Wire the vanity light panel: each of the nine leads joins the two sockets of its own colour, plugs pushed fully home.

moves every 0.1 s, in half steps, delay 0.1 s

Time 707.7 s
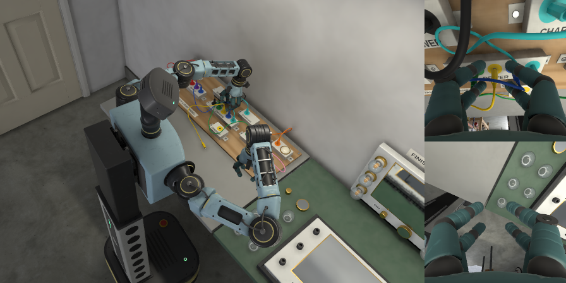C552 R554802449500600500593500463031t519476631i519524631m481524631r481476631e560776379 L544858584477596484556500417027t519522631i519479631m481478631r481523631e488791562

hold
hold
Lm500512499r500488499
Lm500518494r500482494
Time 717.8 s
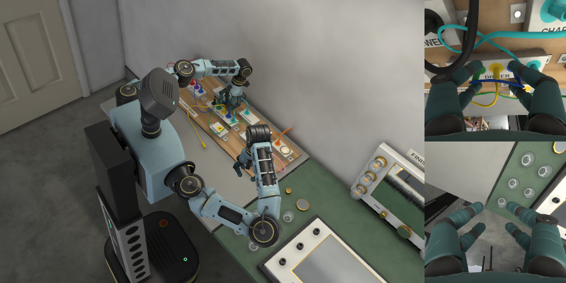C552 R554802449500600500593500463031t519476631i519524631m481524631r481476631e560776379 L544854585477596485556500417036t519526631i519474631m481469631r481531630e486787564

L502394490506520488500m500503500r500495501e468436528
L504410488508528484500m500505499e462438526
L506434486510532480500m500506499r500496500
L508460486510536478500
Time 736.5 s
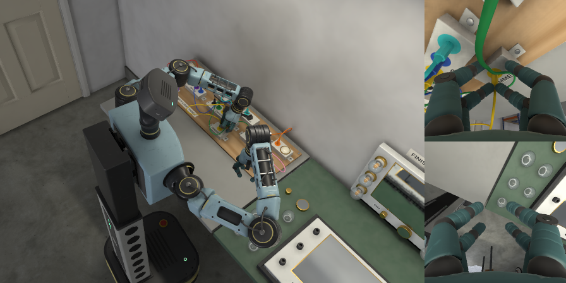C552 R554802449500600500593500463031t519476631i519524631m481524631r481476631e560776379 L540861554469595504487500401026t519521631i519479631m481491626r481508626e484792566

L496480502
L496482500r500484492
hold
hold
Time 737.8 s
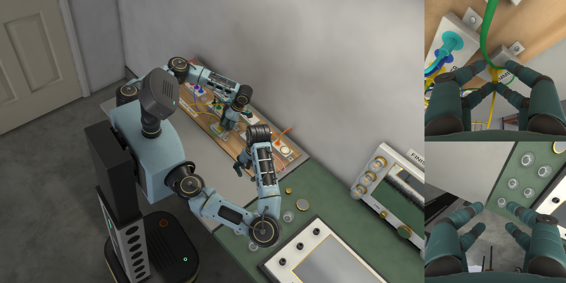C552 R554802449500600500593500463031t519476631i519524631m481524631r481476631e560776379 L540859554471596504488500401026t519521631i519479631m481492628r481506627e482791568

hold
L498492500r500486492
Lm500515492
L498490500
Lr500486492
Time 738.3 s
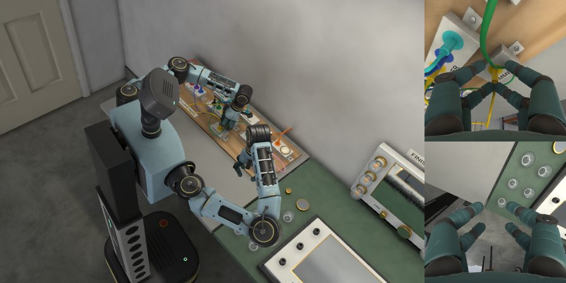C552 R554802449500600500593500463031t519476631i519524631m481524631r481476631e560776379 L540858554471596504488500401026t519521631i519479631m481492628r481505627e482791568

hold
hold
L496494498t500503500i500498500m500481503r500522504
L496496500m500478503r500525504
Lt500502500m500475503r500528504
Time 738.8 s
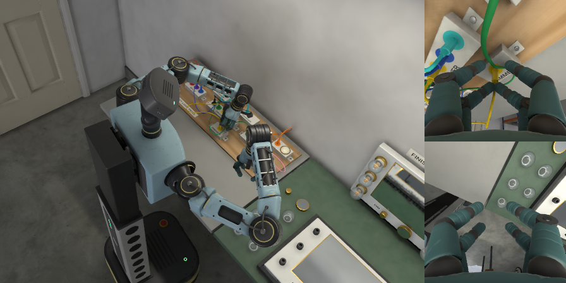C552 R554802449500600500593500463031t519476631i519524631m481524631r481476631e560776379 L540858554471596504488500401027t519522631i519479631m481492628r481507627e482791568

L496500500500500500500m500490501r500510501
L498490500m500501500r500499500
L498474500r500494500
L494448500
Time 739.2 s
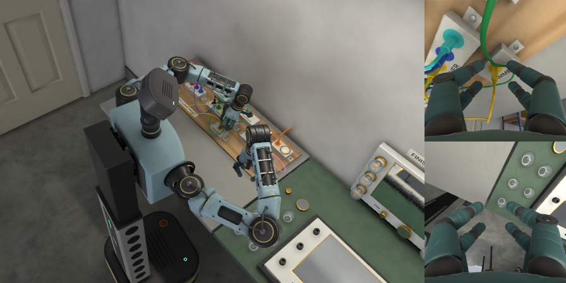C552 R554802449500600500593500463031t519476631i519524631m481524631r481476631e560776379 L540857554471596504488500401030t519524631i519477631m481473631r481527631e482790568

L488424500500500498500
L476404498500500496500e476454522
L462398496498500494500e462452528
L444400495498500492500e442452537
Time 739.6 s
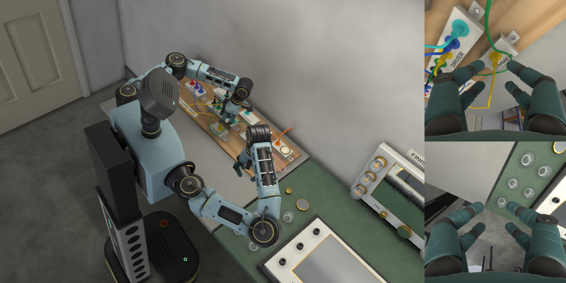C552 R554802449500600500593500463031t519476631i519524631m481524631r481476631e559776379 L538844554473596504488501401030t519524631i519477631m481476631r481524631e477783571

L430406493498500490500
L418414493498500488500
L412420491498500488500
L406426491498500488500
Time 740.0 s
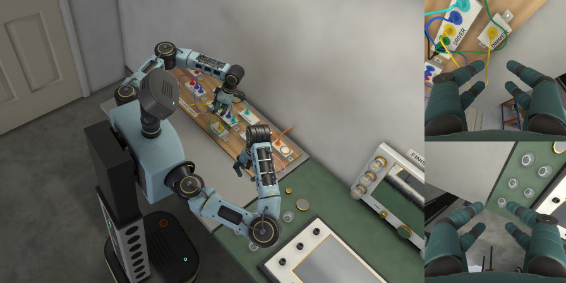C552 R554802449500600500593500463031t519476631i519524631m481524631r481476631e560776379 L528830553479598503487501401030t519524631i519477631m481476631r481524631e468778577

L402430491496500486500
L400432491496500486500
L398434491496500486500
L400436489498500486500
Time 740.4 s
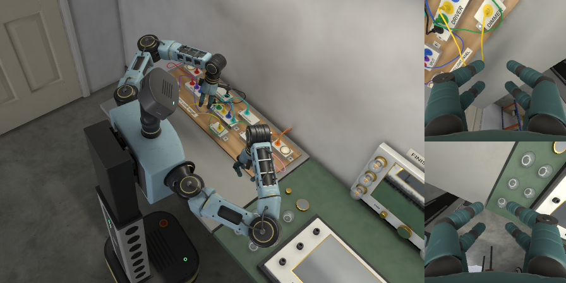C552 R554802449500600500593500463031t519476631i519524631m481524631r481476631e560776379 L513817551488599502487501401030t519524631i519477631m481476631r481524631e450775582

L404440489498500488500
L416448491498498490500
L432458493498500492500
L452470495498500494500
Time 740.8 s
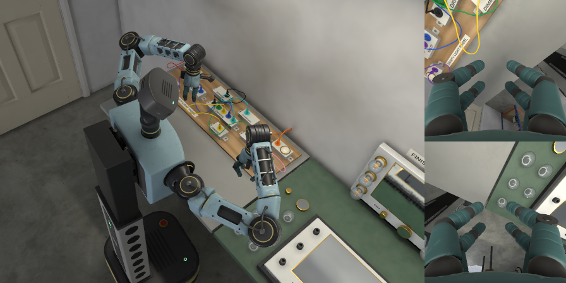C552 R554802449500600500593500463031t519476631i519524631m481524631r481476631e560776379 L497807550497600501487501401030t519524631i519477631m481476631r481524631e433774583

L468480496
L482488496
hold
hold
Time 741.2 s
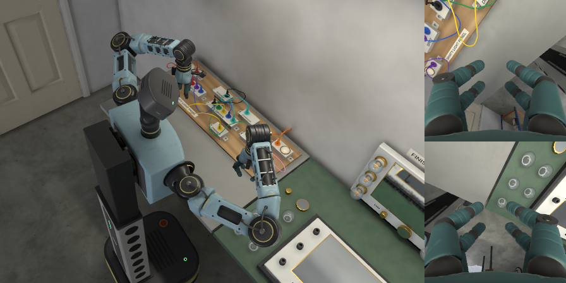C552 R554802449500600500593500463031t519476631i519524631m481524631r481476631e560776379 L490803549500600501487501401030t519524631i519477631m481476631r481524631e427774582

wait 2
L498500500
L504502502500498500500t500497499i500504499m500504499r500495499
L512506508500496500500t500488496i500517494m500518494r500482494
L530512520500490502500t500496499i500506499m500506499r500493498
